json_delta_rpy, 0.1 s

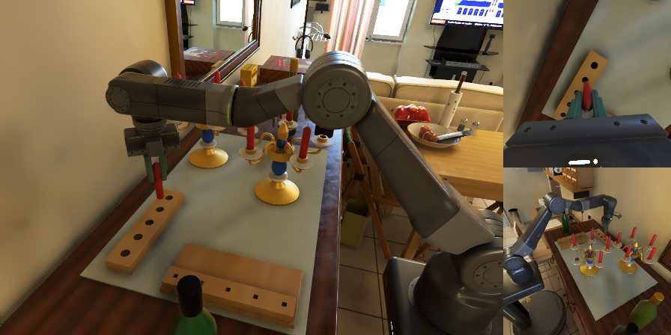R 757 -25 133, 0 0 -100, -81 -58 0, 17. Base. Camera 408 521 563, 18 -82 -54, -97 -25 4

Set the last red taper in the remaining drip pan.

{"arm": {"position": {"x": -12.7, "y": -11.5, "z": 15.6}, "rotation": {"roll": 0.0, "pitch": -0.2, "yaw": 0.0}, "grip": 0.12}}
